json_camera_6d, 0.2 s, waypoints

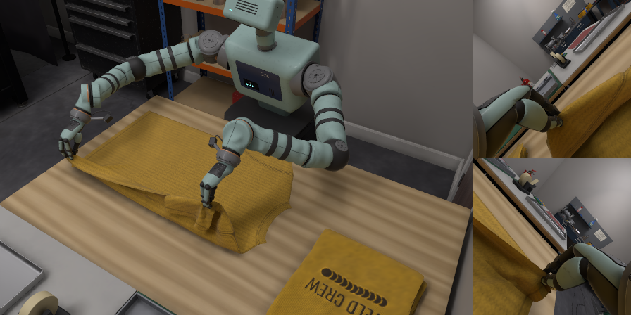R -530 -6 1335, -14 88 45, -50 33 -80, 0, tips 13 31 105, 18 43 106, 3 40 105. L -75 120 1092, -14 88 44, 49 -33 81, 0, tips 12 -32 105, 18 -43 106, 4 -41 105. Base. Camera 923, 1 -76 -65
{"right": {"position": [-0.530, -0.006, 1.335], "rotation": [0.857, 0.335, -0.392, -0.496, 0.327, -0.804], "gripper": 0.000, "thumb": [0.013, 0.031, 0.105], "index": [0.018, 0.043, 0.106], "middle": [0.003, 0.040, 0.105]}, "left": {"position": [-0.075, 0.120, 1.092], "rotation": [-0.861, -0.332, 0.386, 0.489, -0.328, 0.808], "gripper": 0.000, "thumb": [0.012, -0.032, 0.105], "index": [0.018, -0.043, 0.106], "middle": [0.004, -0.041, 0.105]}, "base": [0.000, 0.000, 0.000]}

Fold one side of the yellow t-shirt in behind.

{"right": {"position": [-0.528, -0.008, 1.335], "rotation": [0.859, 0.332, -0.390, -0.491, 0.320, -0.810], "gripper": 0.000, "thumb": [0.017, 0.063, 0.088], "index": [0.015, 0.019, 0.093], "middle": [0.005, 0.029, 0.099]}, "left": {"position": [-0.073, 0.117, 1.094], "rotation": [-0.858, -0.333, 0.390, 0.492, -0.318, 0.810], "gripper": 0.000, "thumb": [0.017, -0.066, 0.087], "index": [0.015, -0.020, 0.094], "middle": [0.004, -0.031, 0.099]}, "base": [0.000, 0.000, 0.000]}
